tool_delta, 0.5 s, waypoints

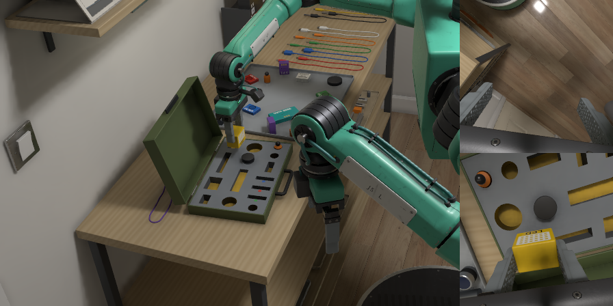R -87 1011 1489, 1 100 0, -41 1 -91, 49. L 85 775 839, 1 100 0, 14 0 -99, 110. Base. Camera 1118, -6 59 81, 99 10 0

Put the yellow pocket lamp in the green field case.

R490634509500499488490 L500500500 B500500500
